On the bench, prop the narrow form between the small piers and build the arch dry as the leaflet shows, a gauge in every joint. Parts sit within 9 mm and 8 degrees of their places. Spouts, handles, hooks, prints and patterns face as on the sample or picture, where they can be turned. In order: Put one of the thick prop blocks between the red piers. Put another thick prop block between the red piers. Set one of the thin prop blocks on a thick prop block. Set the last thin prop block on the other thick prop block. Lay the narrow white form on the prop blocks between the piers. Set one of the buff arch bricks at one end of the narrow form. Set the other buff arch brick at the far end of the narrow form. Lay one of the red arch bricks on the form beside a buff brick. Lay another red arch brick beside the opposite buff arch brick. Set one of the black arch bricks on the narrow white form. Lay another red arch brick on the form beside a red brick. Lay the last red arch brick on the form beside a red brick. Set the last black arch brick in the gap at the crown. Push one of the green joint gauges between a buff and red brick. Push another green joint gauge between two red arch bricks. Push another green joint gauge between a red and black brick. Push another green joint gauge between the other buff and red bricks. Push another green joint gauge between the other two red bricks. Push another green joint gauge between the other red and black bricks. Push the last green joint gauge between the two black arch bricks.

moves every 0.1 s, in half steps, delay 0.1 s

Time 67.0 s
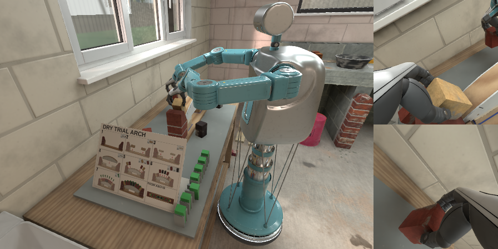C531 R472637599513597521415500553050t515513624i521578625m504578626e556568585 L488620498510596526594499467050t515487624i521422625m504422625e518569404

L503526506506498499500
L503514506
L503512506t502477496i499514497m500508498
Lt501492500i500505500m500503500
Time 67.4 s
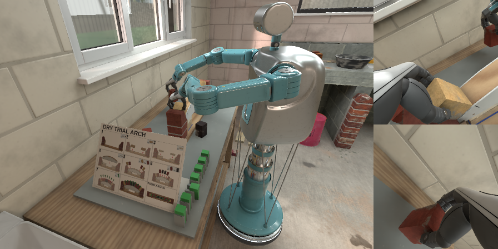C531 R472637599513597521415500553050t515513624i521578625m504578626e556567585 L488625499510596528595500468050t515487624i521422625m504422625e518573405

Lt500501500i500499500m500499500
Lt501501500i500499500m500499500
Lt501501500i500498500m500498500
Lt501502500i500498500m500498500
L501498496t501505500i500495500m500495500
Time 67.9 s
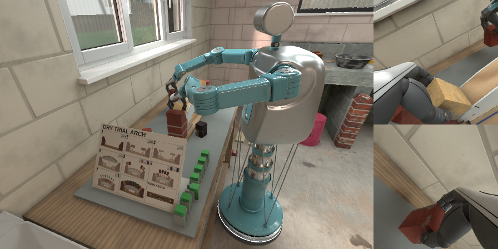C531 R472637599513597521415500553050t515513624i521578625m504578626e556568585 L488625499510595528595500468055t515490624i521420625m504419625e518573405

L498482490t500508500i500490500m500491500e499482492
L493462481t500506500i500492500
L489440469t500503500m500496500
L487424462
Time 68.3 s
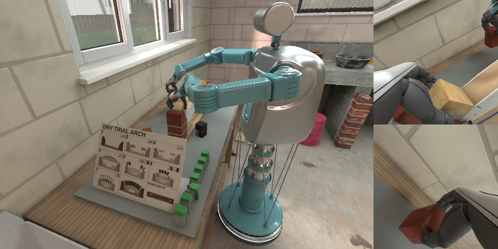C531 R472637599513597521415500553050t515513624i521578625m504578626e556568585 L487619496510595528595500468071t515496625i521411626m504411625e518568401

L490430467
L494450479t500499500
L496474490
hold
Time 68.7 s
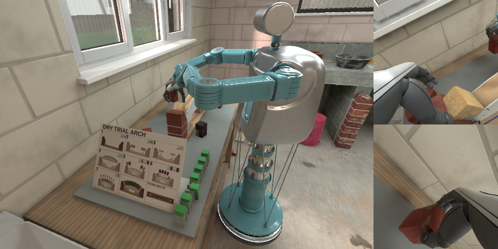C531 R472637599513597521415500553050t515513624i521578625m504578626e556568585 L485607490510595528595500468071t515496624i521411626m504411625e519563396

R500496500
hold
B500499499
B502496491
B504490477
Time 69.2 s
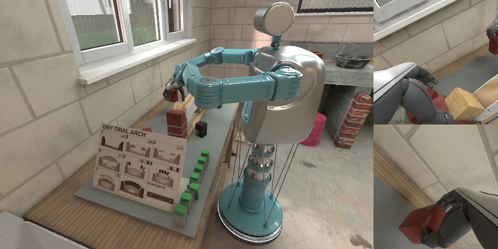C531 R472637600513597521415500553050t515513624i521578625m504578626e557568587 L485606491510595528595499467070t515496624i521411626m504411625e518563398

L500500502 B507482461
B509476447
B511472438
B511469434
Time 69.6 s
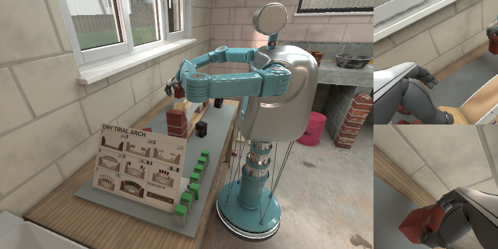C531 R489637627516597519423500564050t515513624i521578625m504578626e573568604 L487606517514595526589499455070t515496624i521411626m504411625e506563424

B511469434
B510472439
Rt501527495i499484497m501489497 B509477448
B507482460
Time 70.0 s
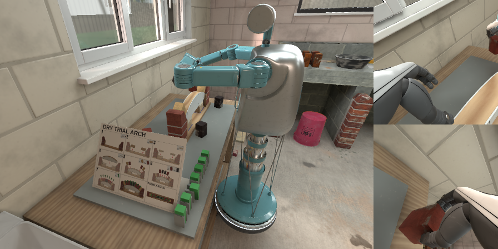C531 R519638663519597515437500578050t515513624i521578625m504578626e597568623 L496606556519596523579499438070t515496624i521411626m504411625e496563459

B504489475
hold
Rt502528494
hold
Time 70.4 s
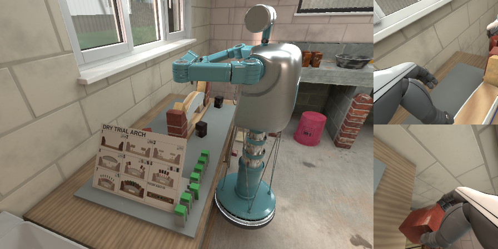C531 R531638672520597514442500581050t515513625i521578625m505578626e603568627 L501606567520596522575499434070t515496624i521411626m504411625e495563467

hold
Rt501530494i499482497m500488497
hold
hold
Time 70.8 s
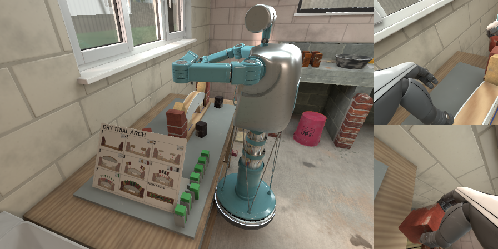C531 R530637672520597514442500581050t515513624i521578626m505578626e602568626 L501606566520595522575499434070t515496624i521411626m504411625e495563466

hold
hold
R500494500 L500500498
R500478498500498500500 L487504486500498500500
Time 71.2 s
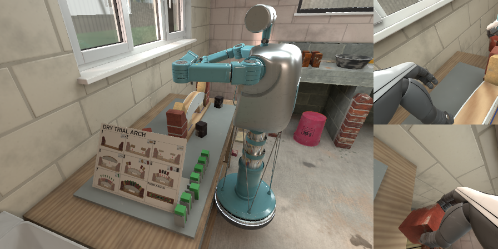C531 R530637672520597514442500581050t515513625i521578626m505578626e602567626 L501606566520595522575499434070t515496624i521411626m504411625e495563466

R499458496498496502500t501529494 L473508472
R496430490497492505500 L456512453498494502500
R491412481497488505500 L441518437496490503500
R481402469495486507500 L431522428494488503500
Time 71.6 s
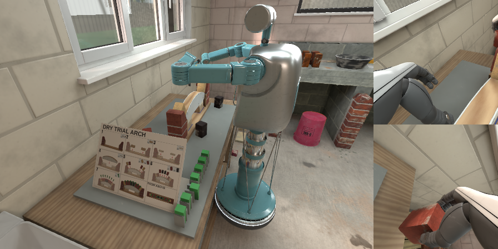C531 R530627670517598514438500579050t515513624i521578626m505578626e607562628 L493608559518596522577500436070t515496624i521411626m504411625e494565457

R474406454493482507500e512458502 L427522425494486503500e500500439
R465416439491478508500e506462499 L426522423495484505500e504498439
R459430428491478508500e497470496 L426522423495482505500e506502442
R460440418491476508500e495476495 L430524421493482505500e507504448
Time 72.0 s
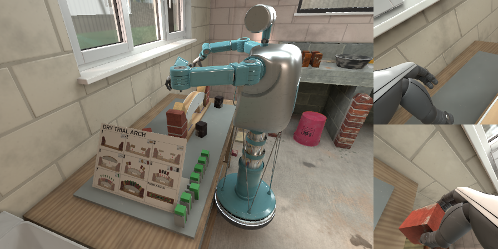C531 R523609660510599511428500569050t515513624i521578626m505578626e608554628 L477613543514597520584500445070t515496624i521411626m504411625e495565444

R465446413489476508500e499480496 L433526418493480505500e509506448
R481446410489476508500e508482501 L437522415492480503500e512506449
R496446407489476508500e519482503 L443522412492480503500e512504453
R515446408489476508500e532482507 L448522409490480504500e514502453
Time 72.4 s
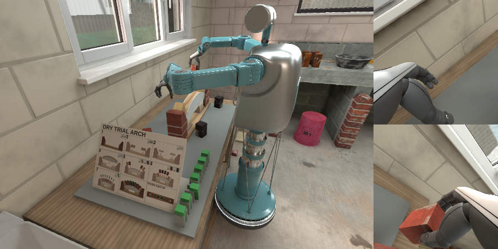C531 R517598641503600505417500555050t515513624i521578626m505578626e610550628 L463618525508598517591499458070t515496624i521411626m504411625e498566433

R529448408487476506500e538484508 L452524407490478504500e516502453
R539456408489478504500e540486507 L457524404490478504500e518502452
R542468410489482504500e537492506 L463524401490480504500e520502452
R534496415490484504500e527500506 L467522400492480503500e524500449
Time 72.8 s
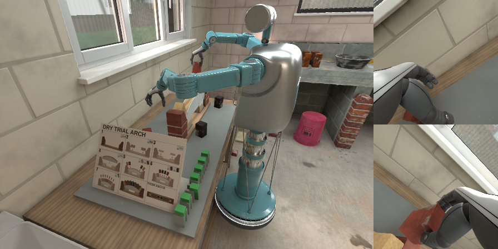C531 R523588620498600498408499540050t515513624i521578626m505578626e618548630 L452624505504599511596499473070t515496624i521411626m504411625e501567423

R524526425492486501500 L471522399492480503500
R510558441494492501500t502528495i500483497 L475526399492480501500
R499576458496496501500 L475530399492482501500
R493568473 L475536403492484501500
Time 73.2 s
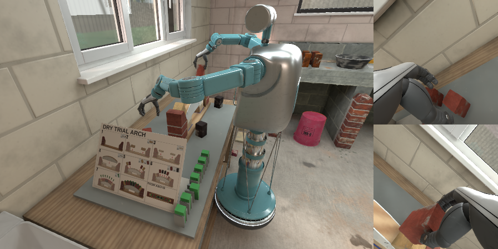C531 R527596605497600493405499533050t515513625i521578626m505578626e619552631 L446629483501600506599500487070t515496624i521411626m504411625e507567412

R493546483 L478542406492486501500
R496522490 L482556418494488501500
L486564431496490501500
Rt502529494 L491560459496492501500
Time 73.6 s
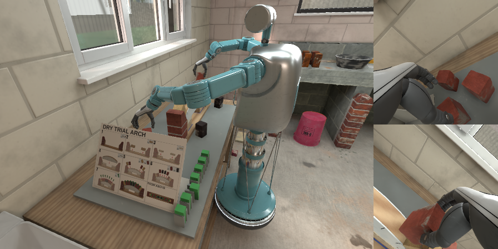C531 R526606602497600492405499532050t515513625i521577626m505578626e617555631 L441640464500600501600500497070t515496624i521411626m504411625e511570408

L495546483
L499524496498498500500
hold
hold
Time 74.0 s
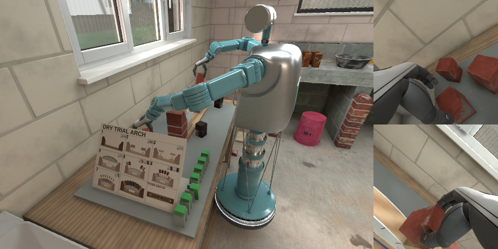C531 R526606602497600492405499532050t515513625i521578626m505578626e617555631 L440648460500600500600500500070t515496624i521411626m504411625e510572409

hold
R499506496496500501500 L500512500
R499518492494500503500 L500528500502500500500
R498532488494502503500e498512500 L500544500e489508516
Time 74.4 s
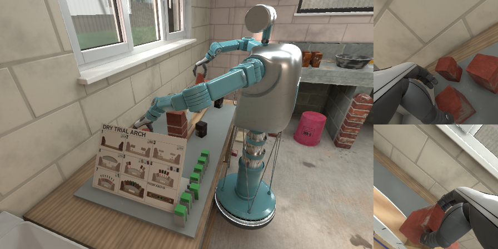C531 R525608601496599490405499532050t515513625i521578626m505578626e617556631 L441651460500600500600500500070t515496624i521411626m504411625e510573409

R497540484494502503500e494514499 L500552500t500498500i500502500m500503500e489512518
R496534487 L498546500t500492500i500508500m500508500
R496526490 L502534500t500488500i500511500m500512500
R499516492 L502516500t500489500i500511500m500512500
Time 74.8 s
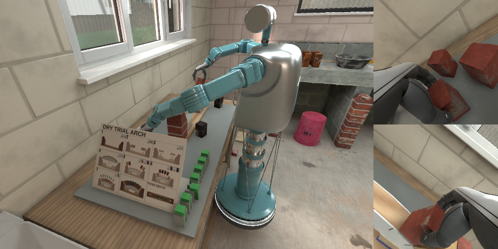C531 R524615599495599488406499533050t515513625i521578626m505578626e615560631 L440660460500600500600500500057t515489625i521417626m504418626e508575413

R499514494t502523497i499487498m499491498 Lt500496500i500505500m500505500
Rt501508499i500496499m500497499 Lt500495499i500503499m500502499
R500498500t500499500i500501500m500501500 Lt501479497i500513498m501507498
Rt500499500i500501500 Lt502465491i500522495m501513496
